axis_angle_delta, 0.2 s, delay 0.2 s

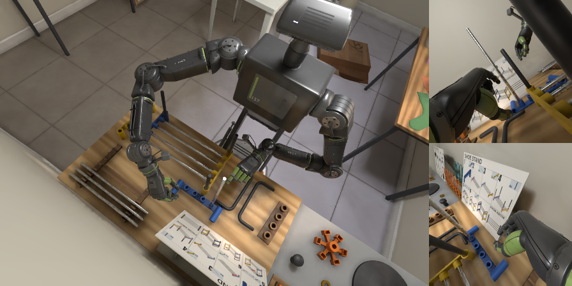R 526 -110 174, -38 48 -79, 86 51 -11, 7, tips 15 31 124, 15 63 125, 6 43 74, -10 40 66, -21 39 59. L 340 41 122, 75 -13 -64, -63 11 -77, 50, tips 15 -3 124, 15 -91 125, 7 -44 74, -10 -41 66, -21 -39 59. Base. Camera 682 55 1037, -43 -17 -89, -55 83 11

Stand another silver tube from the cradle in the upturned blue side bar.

right position: 2.8 -6.5 -3.2; rotation: -0.84 -0.39 -0.38 18.2; gripper: 0.7; thumb: 0.0 0.1 0.0; index: 0.0 0.0 0.0; middle: 0.0 0.0 0.0; ring: 0.0 0.0 0.0; little: 0.0 0.0 0.0
left gripper: 4.9; thumb: 0.1 0.0 0.0; index: 0.1 0.0 0.0; middle: 0.0 0.0 0.0; ring: 0.0 0.0 0.0; little: 0.1 -0.1 0.0
base: 0.0 0.0 0.0
